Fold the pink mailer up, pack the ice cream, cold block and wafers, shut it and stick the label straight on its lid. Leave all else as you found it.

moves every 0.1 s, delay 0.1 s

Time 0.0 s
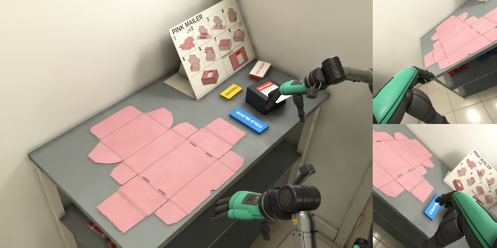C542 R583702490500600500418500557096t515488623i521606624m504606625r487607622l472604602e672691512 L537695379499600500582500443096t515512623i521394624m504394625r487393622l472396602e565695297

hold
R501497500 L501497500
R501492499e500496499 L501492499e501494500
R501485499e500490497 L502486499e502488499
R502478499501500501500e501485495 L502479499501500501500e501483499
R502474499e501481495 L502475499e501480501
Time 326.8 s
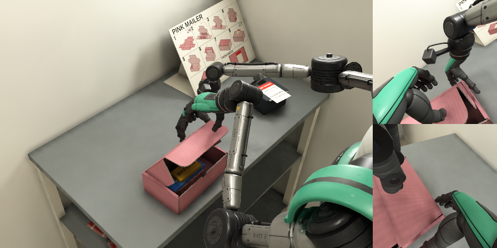C542 R513719479527588460406534510096t515488623i521606624m504607625r487607622l472603603e601651472 L515687459489599509575514435054t515487624i521419625m504419625r488419622l473416609e528679363

L506524493
L505522495
L502520498t499501500
L500519500
L497516502t499501501
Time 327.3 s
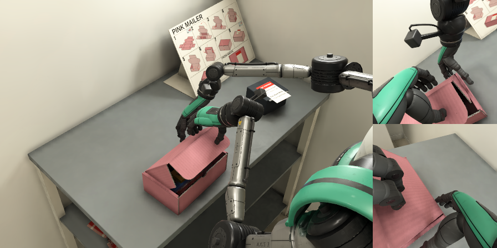C542 R513719479527588460406534510096t515488623i521606624m504607625r487607622l472603603e601651472 L517698457489599508575513435055t515488624i521419625m504419625r488419622l473416609e530683358

L495513504
L492510506
L491509508501500500500t500497500
L490508508t500495500
L491508507t500494500
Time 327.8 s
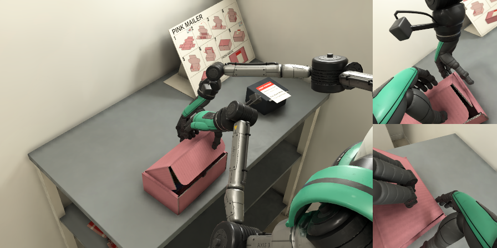C542 R513718479527588460406534510096t515488623i521606624m504607625r487607622l472603603e601651472 L514703460490599509575513435059t515493625i521419625m504419625r488419622l473416609e530683359

L494509504502500503500t500492500
L499511501505500505500t500492500
L503513497507499508500t500491499
L506513494509499510500e501510480
L507512493510500512500t500493499
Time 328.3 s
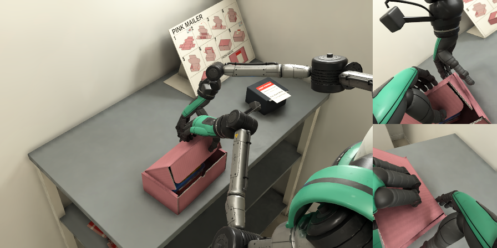C542 R513718479527588460406534510096t515488623i521607624m504607625r487607622l472603603e601651472 L514707460480597516574525437054t515487624i521418625m504418625r488419622l473416609e531686354

L508513492510500512500t501495500
Ri500498501 L508513492510500511500
L508512492509500510500t500497500i499502500m500502500
L505508495t500498500i499503500
Lm500504500
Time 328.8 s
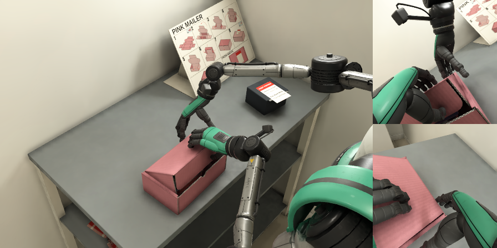C542 R513719479527588460406534510096t515488623i521606624m504607625r487607622l472603603e601651472 L517712457465589530567546442055t515486624i521416625m504416626r488418622l473416609e532690345

Lt500498500i500504500
Lm500505500
Lt500498500i500505500r500501499
L504502497498500498500t500501500i500502500m500503499r500498500l500498500
L510504492495500494500m500502499r500498500
L512506489491499489500t500502500i500499500m500500499r500496500
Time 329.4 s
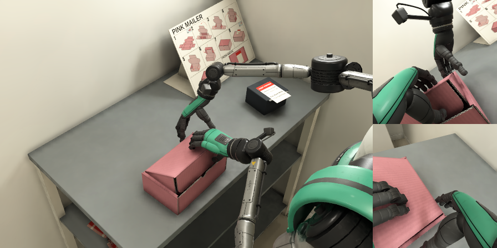C542 R513719479527588460406534510096t515488623i521605625m504607625r487607622l472603603e601651472 L519713456467590528568543441060t515490624i521416625m504415626r488417622l473415609e533690345

Ri500501500 L510506490488499486500t500501500l500499500
L508507494487500486500t500503501i500499500m500500499r500497500l500499501
L506508496489501487500t500503500i500498500m500501500e499496510
L504510498491500489500l500498500
L502512498493500491500
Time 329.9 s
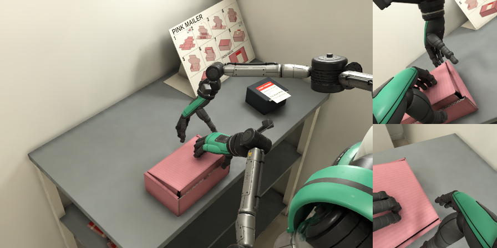C542 R513719479527588460406534510096t515488623i521604625m504607625r487607622l472603603e601651472 L523717452488599510575516436065t515493625i521414625m504412625r488413622l473413610e534689348

R500497502t500510502i500494501m500494500r500494500l500495503 L501511499495500494500
R499492506t500516502i500489501m500489500r500489500l500491505 L501508499m500504500
R499487510t500515501i500490500m500488500r500488500l500490505 L499494499t500494500i500505500m500506500r500505500l500504500
R498486512t500511500i500494499m500488500r500488500l500490504 L497477498t500488500i500511500m500511501r500511500l500510500
R500487513t500509499i500494499m500488500r500488500l500491502 L486466494500504500500t500488500i500512500m500512500r500512500l500511500
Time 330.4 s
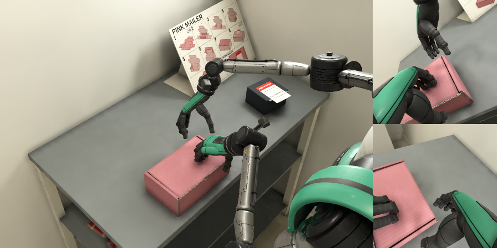C542 R513715482527588460406534510074t515504625i521592626m504594625r487593622l472593608e600649472 L523716451493600506576509435055t515488624i521419625m504418625r488418622l473416610e534689350

R502488512t500505500i500489500m500488500r500488500l500490501 L473472487499511500500t500489500i500512500m500512500r500512500l500510500
R505489511t500505500i500489500m500495500r500495500l500495500 L461485480498519499500t500490500i500512500m500512500r500512500l500510500
R507490511t500504500i500496500m500495500r500495500l500497500 L456492478498526499500t500491500i500505500m500510500r500505500l500510500
R510492511t500501500i500501500m500499500 L455494477499530499500t500497500i500505500m500505500r500505500l500503500
R512493511t500510499i500496499m500496499 L455495477499531499500t500497500m500503500r500503500l500503500e464478465
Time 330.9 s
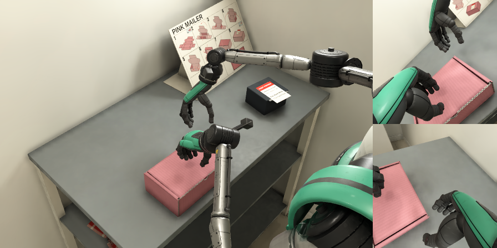C542 R515709488527588460406534510056t515512624i521583626m504582625r488582622l472583609e601647474 L506708442496600504550506413025t515474624i521433626m504434625r488432622l473431610e520684337

R513494511t500501500i500498500m500498500e510494507 L456495478499531499500i500503500m500501500
R513494511t500508500i500495500m500497500 L456495478498531499500t501488497i500507498m500504499
R512494511t500497500i500501500m500500501 L455495478498531499500t500498500i500501500m500501500
R512494510 L455496478499531499500i500499500m500499500
R513494511 L455496478499531499500
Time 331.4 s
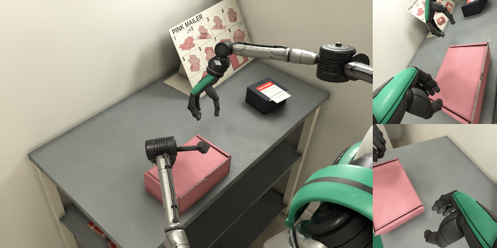C542 R521707494527588460406534510050t515515624i521580625m504580626r488581622l472583609e607645477 L484706431499600501498501400018t515469624i521437625m504436625r488435622l473432610e506671328

R513494511 L456495478499531499500m500499500
R510496509 L466495483499525499500
R505497504 L483497492500514500500
L496500498
hold
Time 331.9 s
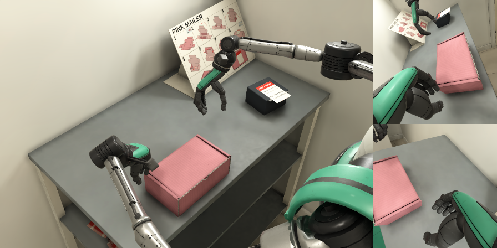C542 R525705497527588460406534510052t515513624i521581625m504581626r488581622l472583609e610644479 L470704424500600500465500406021t515471624i521435625m504435625r488435622l473432610e502665332

hold
R514503506506504505500t500503500i500497500m500496499r500497500l500498500
R529506512512509511500t500508500i500492500m500491499r500492500l500492500
R542508515516512515500t500512500i500488500m500487500r500488500l500488500
R546507515517513518500t500511500i500488500m500488500r500488500l500488500
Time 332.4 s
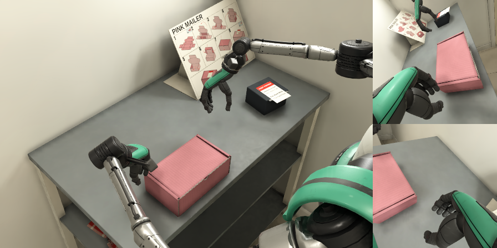C542 R534707501513595471405520523038t515520624i521574625m504573625r488574622l473576609e630645483 L470705424500600500465500406021t515471624i521435625m504435625r488435622l473432610e502665332

R549508515518514519500t500502500i500498500m501500500r500495500l500495500
R549509515519515519500t501515496i500492498m500496498r500496500l500496500
R543509512517513517500t500501500i500497500m500498500
R534508509513510514500t500502500
R527507508510508511500t500500501m500500501r500499500
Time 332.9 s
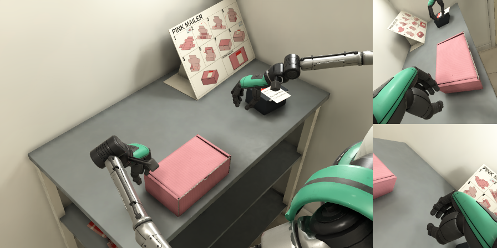C542 R555711510479598501413481545021t515529623i521565625m504566625r488566622l473568609e663640478 L470704423500600500465500406021t515471624i521435625m504435625r488435622l473432610e502665332

R524507508510507510500t502520494i500490497m500495498
R523507508510507509500t500501500i500499500m500499500
R522507507509507509500t501509497i500493498m500495499e519505488
R521506507508507508500t499489504i500506502m500502502e517507488
R522506507509507508500t499492502i500504501m500502501e515506489
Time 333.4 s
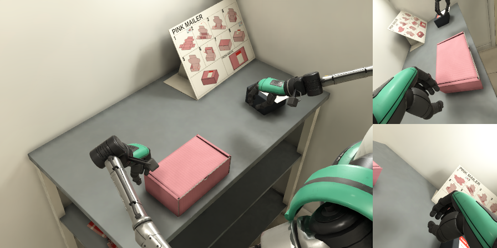C542 R566714514465592520423460550008t516538622i521559624m504562625r488565622l473568609e674641473 L470705424500600500465500406021t515471624i521435625m504435625r488435622l473432610e502665332

R522506509510507509500
R526508510511508511500m500501500
R531509512513510513500
R536510513515512516500
R540512515517514518500
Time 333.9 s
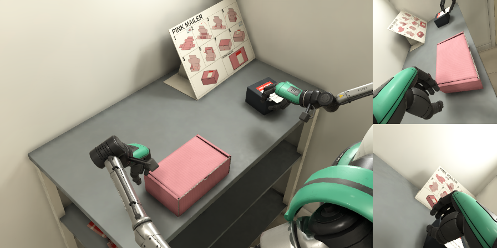C542 R580718520453577543441436550021t515529624i521565625m504565626r488565622l473568609e680644468 L470704424500600500465500406021t515471624i521435625m504435625r488435622l473432610e502665332

R544513517519515519500
R546514517520515519500
R538512513516513516500
R521508507509507509500
R507503503504503503500
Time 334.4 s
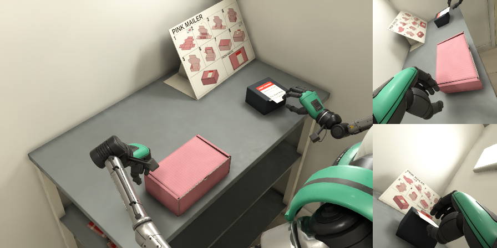C542 R598722528448548570472412539021t515529624i521565625m504565626r488565622l473568609e681660458 L471704424500600500465500406021t515471624i521435625m504435625r488435622l473432610e502665332

hold
hold
hold
hold
R498503509
R495506517t500502500i500498500m500498500r500498500l500497500
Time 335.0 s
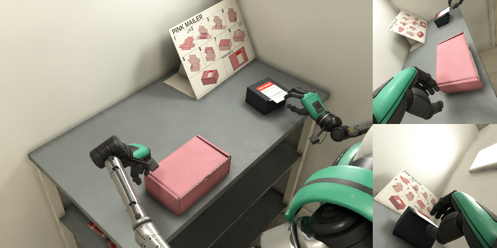C542 R598722528448547571472412538021t515529624i521565625m504565626r488565622l473568609e680661458 L470704424500600500465500406021t515471624i521435625m504435625r488435622l473432610e502665332

R493506519t501506499i500497499m500498499
R493504514t500501500i500498500m500497500r500498500l500498500
R496502508t500503500i500496500m500495500r500495500l500495500
Rt500502501r500495500l500495500
R500499500i500496500m500495500r500495500l500495500
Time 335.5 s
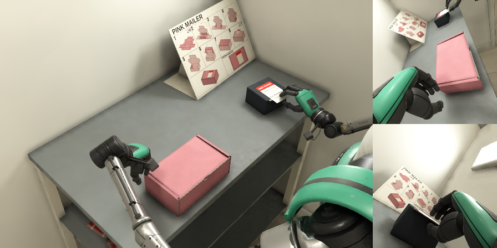C542 R595725535448547571472412538014t515532624i521561625m504561625r488561622l473563609e676665458 L470705424500600500465500406021t515471624i521435625m504435625r488435622l473432610e502665332

Rt500503500i500496500m500495500r500494500l500494500
Rt500505500i500496500m500495500r500495500l500495500
Ri500495500m500495500r500494500l500494500
Rt500504500i500495500m500499500r500495500
R500499500t500505500i500495500
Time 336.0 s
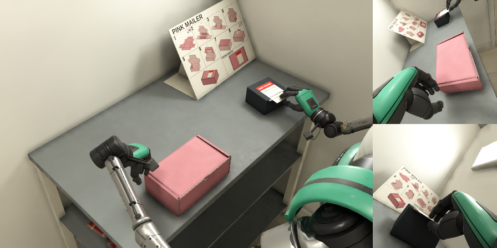C542 R595724535448547571472412538002t515538624i521555625m504555626r487553622l472555609e676665458 L470704424500600500465500406021t515471624i521435625m504435625r488435622l473432610e502665332

R500496500t500505500i500500499r500499500
R500491499t500506498i500496499m500497499r500498499l500497500
R501486498t501516493i499491496m500494497r501497498l500496500
R502484496t503524488i499485494m501492496r501495498
R504481494t503526487i499484493m501492496
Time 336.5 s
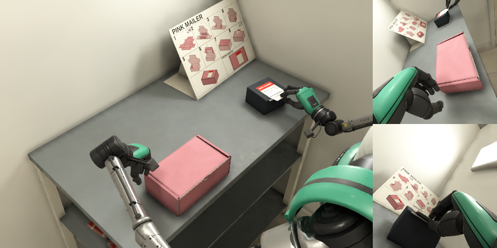C542 R595720535448547571472412538000t515541624i521553625m504553625r488550621l472551610e679661460 L470705424500600500465500406021t515471624i521435625m504435625r488435622l473432610e502665332

R505477493t503524489m501492496r500498499
R506473491r500499499
R507471489t502523489m500491495
R507466489500499501500m500490495
R506461490
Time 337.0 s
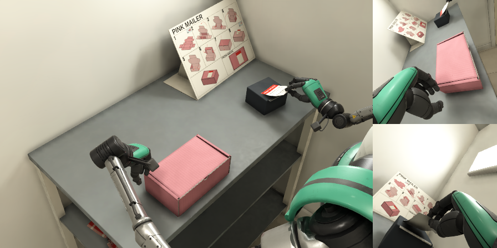C542 R599708530448547571472412538000t516542623i526551625m504554625r488547620l473549609e683642466 L470704424500600500465500406021t515471624i521435625m504435625r488435622l473432610e502665332

R503460492e473430532
R501464494e470439523
R501476498
R502490500500501500500
Ri494485493
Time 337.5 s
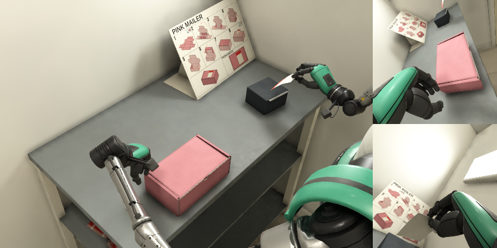C542 R600692527448547571472412538000t517543623i526551625m503554625r488547620l473549609e672618475 L470705424500600500465500406021t515471624i521435625m504435625r488435622l473432610e502665332

Rt501515494i494489495m501491496r500501501
Rt501514494i496489495
Rt503514494i501489495m501493496
Rt502515494i500488495
R499499500
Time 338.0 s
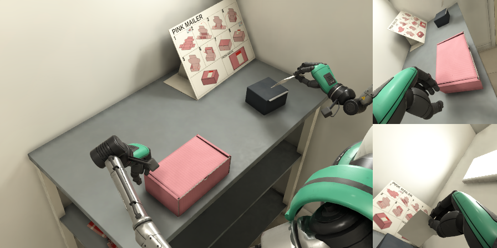C542 R600692528448547571472412538000t516542623i520553625m503552625r488548621l473549609e672618475 L470704424500600500465500406021t515471624i521435625m504435625r488435622l473432610e502665332

Rt501516493i500487494m501494497
Rt501517493i499486494r500499500
hold
hold
R484500486501499501500t500518492i498486493m501493496 L515502511500502500500
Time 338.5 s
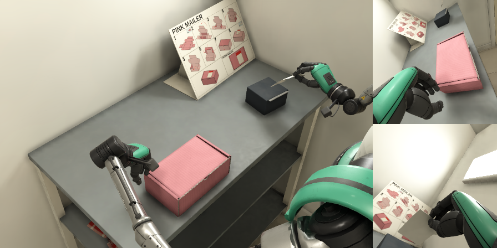C542 R600692528448547571472412538000t517542623i522552625m504552625r488548621l473549609e672618475 L470704424500600500465500406021t515471624i521435625m504435625r488435622l473432610e502665332

R468500471501498501500t500519492i498485493r500499499 L530505522500503500500
R461499463502498501500 L539507530500504500500
R461498464502498501500t501522490i498484493m500492496 L536506527500504500500
R461498464502497502500 L524503518
R461498463502497502500i500483492 L510501507
